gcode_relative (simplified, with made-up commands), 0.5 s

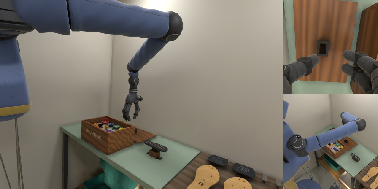R 779 -140 133, -1 0 -100, -100 9 1, 47, tips 0 -35 177, 15 34 178, -15 34 178. Base. Camera -38 -796 421, 81 57 -11, 58 -81 7

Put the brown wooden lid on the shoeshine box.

G91 G1 X20.3 Y-4.3 Z-37.5 A0.2 B0.2 C-0.2 S47.0
